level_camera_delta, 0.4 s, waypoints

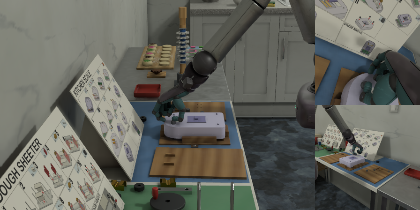R 26 584 1501, 0 100 0, -95 0 31, 9, tips 16 31 101, 17 66 108, 7 43 74, -10 40 66, -22 39 59. Base. Camera 641, -1 33 94, 100 2 0

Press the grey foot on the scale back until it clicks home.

R496476502500500500506t503494510i500500500m500500499r500500500l500500500 B500500499
